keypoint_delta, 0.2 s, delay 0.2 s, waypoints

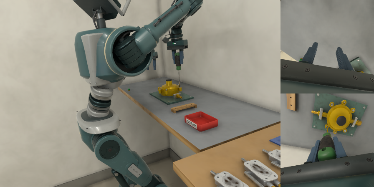R 202 168 1112, 1 100 1, -73 0 68, 33. L 56 245 1455, 0 100 0, 84 0 -54, 50. Base. Camera 380, -3 29 96, 99 11 0

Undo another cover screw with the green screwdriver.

R503505499477499541515499461 L501501499496500504504500500
